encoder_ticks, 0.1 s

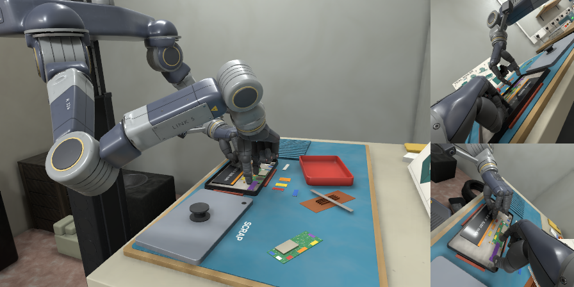R joints 35 56 -56 80 81 -92 -57, 496 -118 883, 0 0 -100, 0 100 0, 22, tips 15 21 124, 15 73 125, 6 44 74, -10 40 66, -22 39 60. L joints 59 37 -118 114 -30 -38 62, 446 -28 865, 55 -32 -77, -63 44 -64, 0, tips 21 -44 80, 17 -48 124, 6 -44 75, -10 -40 66, -22 -39 60. Torso joints 527. Base. Camera 683 -716 1140, -40 87 -28, 91 40 -5
2452,2687,1406,2957,2964,1002,1396,22,15,21,124,15,73,125,6,44,74,-10,40,66,-22,39,60,2722,2468,710,3349,1712,1613,2755,0,21,-44,80,17,-48,124,6,-44,75,-10,-40,66,-22,-39,60,527,0,0,2048

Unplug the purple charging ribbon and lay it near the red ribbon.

2450,2689,1406,2953,2964,1002,1396,22,15,22,124,15,73,125,6,44,74,-10,40,66,-21,39,59,2720,2466,705,3328,1714,1616,2756,0,21,-45,80,23,-22,110,6,-44,75,-10,-41,67,-22,-39,60,526,0,0,2048
